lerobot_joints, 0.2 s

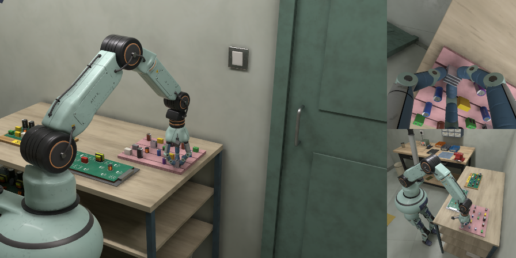R joints 10 43 90 1 42 -102, 542 -101 42, 0 0 -100, -2 100 0, 20, tips 0 -18 146, 16 9 147, -15 9 147. Torso joints 307. Base. Camera -924 -955 918, 81 43 -40, 47 -88 1
{"j1.pos": 10.3, "j2.pos": 42.9, "j3.pos": 89.8, "j4.pos": 1.3, "j5.pos": 41.7, "j6.pos": -102.1, "grip.pos": 14, "thumb_x.pos": 0.0, "thumb_y.pos": -17.7, "thumb_z.pos": 146.3, "index_x.pos": 15.8, "index_y.pos": 9.1, "index_z.pos": 146.6, "middle_x.pos": -15.3, "middle_y.pos": 9.0, "middle_z.pos": 146.7, "t1.pos": 306.6, "forward.pos": 0.0, "left.pos": 0.0, "turn_left.pos": 0.0}

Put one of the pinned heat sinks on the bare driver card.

{"j1.pos": 10.3, "j2.pos": 42.9, "j3.pos": 89.8, "j4.pos": 1.3, "j5.pos": 41.7, "j6.pos": -102.1, "grip.pos": 2, "thumb_x.pos": 0.0, "thumb_y.pos": -14.2, "thumb_z.pos": 146.3, "index_x.pos": 12.2, "index_y.pos": 7.3, "index_z.pos": 146.5, "middle_x.pos": -11.7, "middle_y.pos": 6.2, "middle_z.pos": 146.6, "t1.pos": 306.6, "forward.pos": 0.0, "left.pos": 0.0, "turn_left.pos": 0.0}
